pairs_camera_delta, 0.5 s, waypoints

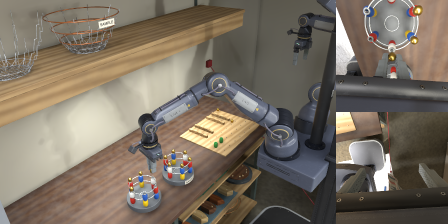R 748 -294 1731, 5 87 48, 73 -36 58, 110. L -68 242 1314, 5 87 49, -60 -37 71, 15. Base. Camera 993, -4 -87 -48

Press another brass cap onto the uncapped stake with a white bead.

L: position x=+1 y=+12 z=+9 rotation rx=-0.1 ry=+0.0 rz=+0.1 grip=-15 | base forward=+0 left=+0 turn_left=+0.0
